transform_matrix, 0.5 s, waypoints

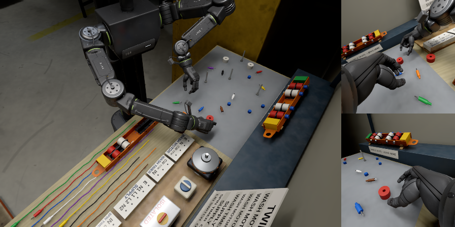R 625 68 914, -37 59 -72, 85 53 1, 33, tips 13 8 105, 12 70 105, 5 36 62, -9 34 56, -18 33 50. L 455 80 971, 14 -30 -94, -95 -32 -4, 16, tips 13 -25 104, 20 -54 105, 6 -53 105, -8 -34 56, -18 -33 50. Base. Camera 1012 -421 1748, -50 35 -79, 57 82 1
right matrix: -0.390 0.845 -0.366 0.625 0.607 0.534 0.589 0.068 0.693 0.007 -0.721 0.914; gripper: 0.033; thumb: 0.013 0.008 0.105; index: 0.012 0.070 0.105; middle: 0.005 0.036 0.062; ring: -0.009 0.034 0.056; little: -0.018 0.033 0.050
left matrix: 0.289 -0.946 0.143 0.455 -0.899 -0.320 -0.298 0.080 0.328 -0.043 -0.944 0.971; gripper: 0.016; thumb: 0.013 -0.025 0.104; index: 0.020 -0.054 0.105; middle: 0.006 -0.053 0.105; ring: -0.008 -0.034 0.056; little: -0.018 -0.033 0.050
base: 0.000 0.000 0.000

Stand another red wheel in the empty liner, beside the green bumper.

right matrix: -0.361 0.859 -0.362 0.622 0.611 0.511 0.605 0.077 0.705 -0.003 -0.709 0.906; middle: 0.005 0.036 0.061; little: -0.017 0.033 0.050
left matrix: 0.289 -0.947 0.143 0.455 -0.900 -0.320 -0.297 0.080 0.327 -0.042 -0.944 0.971; gripper: 0.017
